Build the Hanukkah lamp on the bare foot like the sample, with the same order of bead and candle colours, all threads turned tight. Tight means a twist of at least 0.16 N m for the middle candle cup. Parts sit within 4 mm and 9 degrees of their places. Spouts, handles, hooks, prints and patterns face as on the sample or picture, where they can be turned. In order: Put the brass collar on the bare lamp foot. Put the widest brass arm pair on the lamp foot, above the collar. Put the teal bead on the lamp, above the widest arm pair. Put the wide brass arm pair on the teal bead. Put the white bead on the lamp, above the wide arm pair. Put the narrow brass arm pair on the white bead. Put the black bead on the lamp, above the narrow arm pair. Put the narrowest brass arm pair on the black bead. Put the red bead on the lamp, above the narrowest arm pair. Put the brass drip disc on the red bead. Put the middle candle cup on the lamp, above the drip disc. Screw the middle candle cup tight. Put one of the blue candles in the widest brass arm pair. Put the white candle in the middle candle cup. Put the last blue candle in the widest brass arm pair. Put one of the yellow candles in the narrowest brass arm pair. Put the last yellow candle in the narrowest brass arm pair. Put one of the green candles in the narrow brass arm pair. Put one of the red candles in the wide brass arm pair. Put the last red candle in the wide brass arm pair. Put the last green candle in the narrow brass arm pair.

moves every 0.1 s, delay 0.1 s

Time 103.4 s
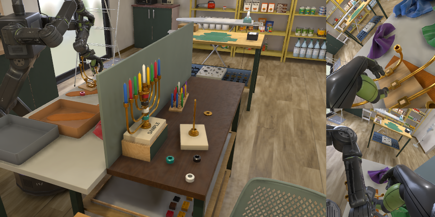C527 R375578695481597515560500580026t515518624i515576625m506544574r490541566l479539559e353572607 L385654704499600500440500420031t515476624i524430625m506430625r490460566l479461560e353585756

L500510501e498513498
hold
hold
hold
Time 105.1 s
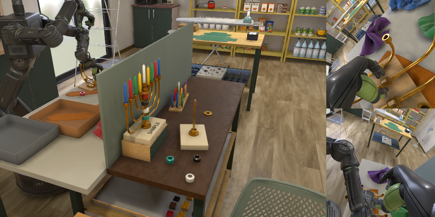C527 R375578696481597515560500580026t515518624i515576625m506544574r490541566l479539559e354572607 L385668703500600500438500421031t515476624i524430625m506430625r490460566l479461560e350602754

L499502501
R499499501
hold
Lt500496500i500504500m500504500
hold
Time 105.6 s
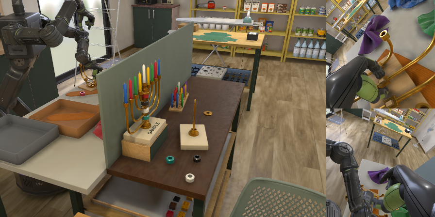C527 R375578696481597515560500580026t515518624i515576625m506544574r490541566l479539559e354572607 L385669703500600500438500421030t515476624i524430625m506431625r490460566l479461560e350603754

Lt500496500i500505500m500504500
L499499500499501500500t500497500i500505500m500504500
Lt500497500i500505500m500504500
L499499501500500500500t500497500i499500500m500504500
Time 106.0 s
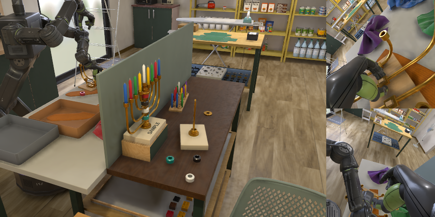C527 R375578696481597515560500580026t515518624i515576625m506544574r490541566l479539559e354572607 L385669703500600500438500422019t515471624i524437626m506437625r490460566l479461560e350603754

Lt500499500i500499500m500499500
Lt501489497i499507498m500505498r500500499l500500499
Lt502476492i498514496m500511495r500500497l500500497
Lt504468485i497518493m499516492l501500497
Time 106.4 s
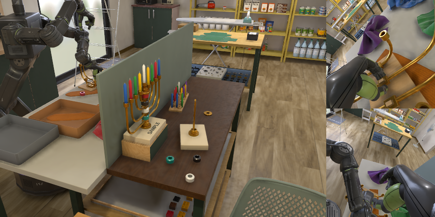C527 R375578696481597515560500580026t515518624i515576625m506544574r490541566l479539559e354572607 L385669703500600500438500422016t515469624i524438625m506438625r490460565l478461558e350603754

Lt504469486r500500497
Lt504468486i498518493m499516493r500500497l501499498
Ll501499498
Lr500500497l500500498
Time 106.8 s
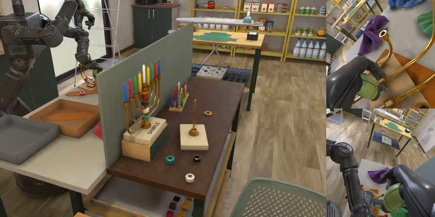C527 R375578696481597515560500580026t515518624i515576625m506544574r490541566l479539559e354572607 L385669703500600500438500422015t515468624i524439625m506439625r490460561l479460555e350603754

Ll500500498
Lr500499497l500500498
hold
Lr500499498l500499498
hold
Rt500497500i500504501m500500504
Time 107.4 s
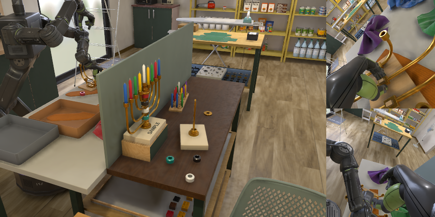C527 R375578696481597515560500580026t515518624i515576625m506544574r490541566l479539559e354572607 L385669703500600500438500422015t515468624i525439625m506439625r490459557l478459552e350603754

Rt500488502i502514502m499505523 Lr500498499l500499499
Rt500477500i505524500m498528544
Rt500475498i506522498m497552543
Rt500482497i506515497m498554524
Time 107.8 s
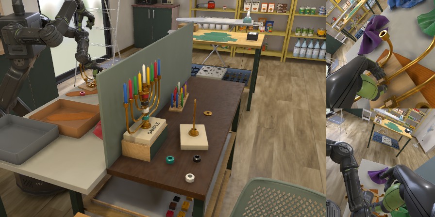C527 R375578696481597515560500580061t515501626i519596627m504559612r490541566l479539559e354572607 L385669703500600500438500422015t515468624i525439625m506439625r490458556l478458551e350603754

Rm503532505
Rm503515500
hold
hold
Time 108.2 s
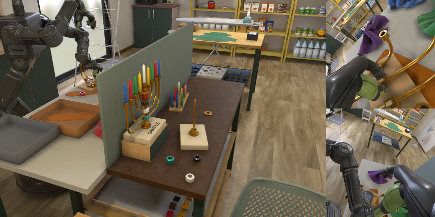C527 R375578696481597515560500580096t515488623i523606624m506605625r490541566l479539559e354572607 L385669703500600500438500422015t515468624i525439625m506439625r490458556l478458551e350603754

hold
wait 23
Rt500505501i500497501m500498500 L499490500
Rt500517502i500484502m500488500 L499481500
Rt500516501i500485501 L499474501500502500500
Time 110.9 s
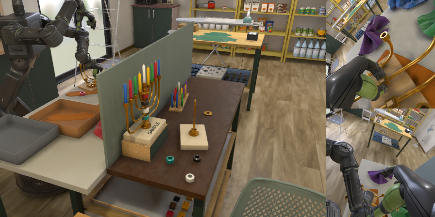C527 R375578696481597515560500580096t515491624i523603625m506604626r490541566l479539559e354572607 L385667703500600500438500422015t515468624i525439625m506438625r490458556l478458551e350603754

Rt500512500i500489500m500489500 L497471502500504500500
Rt500510500i500491500m500489500 L494465508500508499500e506472516
Rt500514500i500489500m500488500 L489459515500511499500e506461525
Rt500513500i500490500m500488500 L482458524500514500500e502457536
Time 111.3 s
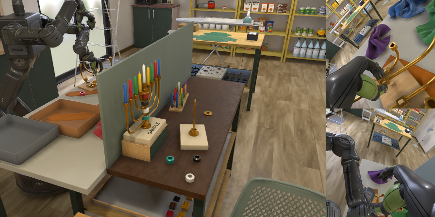C527 R375578695481597515560500580058t515512625i523583626m506586626r490541566l479539559e354572607 L383652706501600500430501429015t515468624i525439625m506439625r490458556l478458551e352591761

Rt500510500i500489500m500488500 L475462531500516500500e497456542
Rt500507500i500495500m500488500 L471466537500516500500e490455547
Rt500502500i500494500m500494500 L470470540500515501500e484463550
Rt500503500i500495500m500496500 L475474545500516501500e475472557
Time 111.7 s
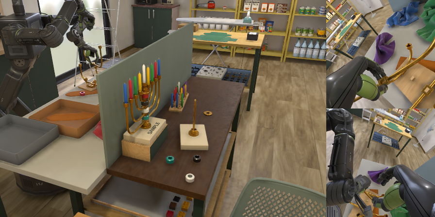C527 R375578696480597515560500580036t515522625i523574626m506572626r490541566l479539559e354572607 L373639718501600500417501445015t515468624i525439625m506439625r490458556l478458551e350576776

Rt500505499i500495499m500497499 L483480549500517500500e465481564
Rt500501500i500498500m500499500 L492486554501518500500e455492568
R499500501 L502490555501517500500e447503567
R500512500t500499500 L512498554500516500500e444508557
